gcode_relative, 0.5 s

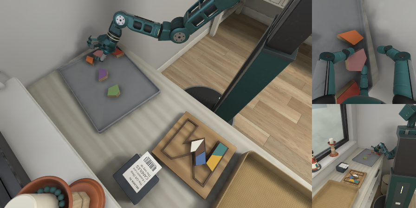R 642 300 42, 73 13 -67, 48 -80 37, 64, tips 0 -37 152, 40 23 153, -33 19 153. Base. Camera 34 711 677, 24 -41 -88, -86 -51 0

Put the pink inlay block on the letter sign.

G91 G1 X-12.2 Y19.1 Z41.1 A0.0 B0.0 C2.4 S48.8
